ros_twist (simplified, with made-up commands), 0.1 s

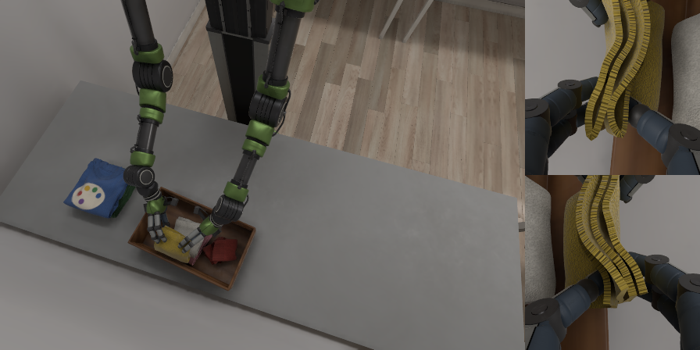R 694 -57 926, 83 48 -27, 32 -1 95, 9, tips 0 -7 147, 12 17 148, -12 21 147. L 700 34 926, 77 -58 -27, -32 2 -95, 8, tips 0 8 146, 12 -16 149, -12 -18 147. Base. Camera 683 307 1835, -33 -9 -94, -28 96 1

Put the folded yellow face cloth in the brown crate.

right_twist: {linear: {x: 0.001, y: 0.003, z: -0.025}, angular: {x: 0.04, y: 0.01, z: 0.00}}
right_gripper: {position: 0.000}
right_thumb: {thumb_x: 0.000, thumb_y: 0.000, thumb_z: 0.000}
right_index: {index_x: 0.000, index_y: 0.000, index_z: 0.000}
right_middle: {middle_x: 0.000, middle_y: 0.000, middle_z: 0.000}
left_twist: {linear: {x: 0.000, y: 0.001, z: -0.025}, angular: {x: 0.00, y: 0.00, z: 0.00}}
left_gripper: {position: 0.000}
left_thumb: {thumb_x: 0.000, thumb_y: 0.000, thumb_z: 0.000}
left_index: {index_x: 0.000, index_y: 0.000, index_z: 0.000}
left_middle: {middle_x: 0.000, middle_y: 0.000, middle_z: 0.000}
cmd_vel: {linear: {x: 0.000, y: 0.000}, angular: {z: 0.00}}
